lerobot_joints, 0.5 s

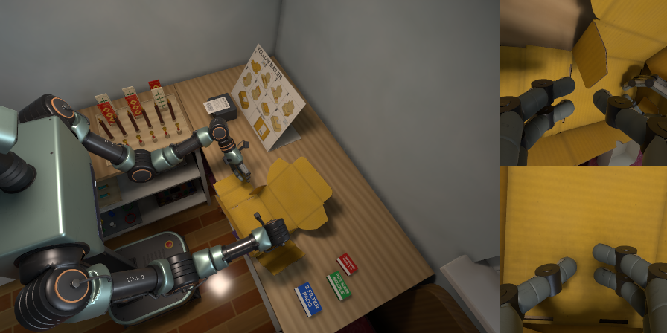R joints 32 -2 65 15 -97 -17, 583 -152 19, 0 29 -96, 94 33 10, 14, tips 0 -15 143, 12 16 146, -12 17 144. L joints 24 -9 89 23 -94 117, 586 59 111, 25 -53 -81, 25 -77 58, 16, tips 0 17 146, 12 -16 146, -12 -16 146. Torso joints 737. Base. Camera 381 -410 1082, 22 45 -86, 93 -37 4
{"right_j1.pos": 32.2, "right_j2.pos": -2.0, "right_j3.pos": 65.3, "right_j4.pos": 15.4, "right_j5.pos": -96.8, "right_j6.pos": -17.2, "right_grip.pos": 11, "right_thumb_x.pos": 0.0, "right_thumb_y.pos": -14.9, "right_thumb_z.pos": 142.7, "right_index_x.pos": 11.5, "right_index_y.pos": 16.0, "right_index_z.pos": 145.8, "right_middle_x.pos": -11.5, "right_middle_y.pos": 16.5, "right_middle_z.pos": 144.4, "left_j1.pos": 23.7, "left_j2.pos": -8.9, "left_j3.pos": 88.5, "left_j4.pos": 23.3, "left_j5.pos": -94.5, "left_j6.pos": 117.3, "left_grip.pos": 12, "left_thumb_x.pos": 0.0, "left_thumb_y.pos": 17.1, "left_thumb_z.pos": 145.6, "left_index_x.pos": 11.5, "left_index_y.pos": -15.7, "left_index_z.pos": 146.5, "left_middle_x.pos": -11.5, "left_middle_y.pos": -15.8, "left_middle_z.pos": 146.4, "t1.pos": 737.3, "forward.pos": 0.0, "left.pos": 0.0, "turn_left.pos": 0.0}

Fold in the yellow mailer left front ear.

{"right_j1.pos": 32.4, "right_j2.pos": -1.8, "right_j3.pos": 62.7, "right_j4.pos": 15.5, "right_j5.pos": -95.3, "right_j6.pos": -17.5, "right_grip.pos": 12, "right_thumb_x.pos": 0.0, "right_thumb_y.pos": -15.9, "right_thumb_z.pos": 143.7, "right_index_x.pos": 11.5, "right_index_y.pos": 15.5, "right_index_z.pos": 145.0, "right_middle_x.pos": -11.5, "right_middle_y.pos": 15.6, "right_middle_z.pos": 145.4, "left_j1.pos": -4.1, "left_j2.pos": 1.0, "left_j3.pos": 107.8, "left_j4.pos": 41.8, "left_j5.pos": -80.7, "left_j6.pos": 114.6, "left_grip.pos": 13, "left_thumb_x.pos": 0.0, "left_thumb_y.pos": 17.6, "left_thumb_z.pos": 145.5, "left_index_x.pos": 11.5, "left_index_y.pos": -16.1, "left_index_z.pos": 147.0, "left_middle_x.pos": -11.5, "left_middle_y.pos": -16.4, "left_middle_z.pos": 146.9, "t1.pos": 736.6, "forward.pos": 0.0, "left.pos": 0.0, "turn_left.pos": 0.0}
